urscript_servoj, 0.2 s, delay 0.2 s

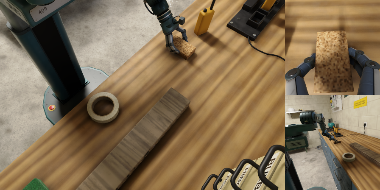R joints 15 -82 82 70 96 -42 50, 508 307 902, 72 -1 -69, -1 -100 0, 56, tips 0 -36 122, 10 35 123, -10 35 123. Torso joints 828. Camera 771 -270 1595, -29 37 -88, 76 65 2
servoj([0.2656, -1.4283, 1.4294, 1.2269, 1.6805, -0.7325, 0.8722])
rq_move(120)
set_thumb([0.000, -0.036, 0.122])
set_index([0.010, 0.035, 0.123])
set_middle([-0.010, 0.035, 0.123])
set_torso([0.828])

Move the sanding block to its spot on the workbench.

servoj([0.2731, -1.4364, 1.3996, 1.2506, 1.6875, -0.7340, 0.8637])
rq_move(155)
set_thumb([0.000, -0.024, 0.121])
set_index([0.010, 0.025, 0.122])
set_middle([-0.010, 0.024, 0.122])
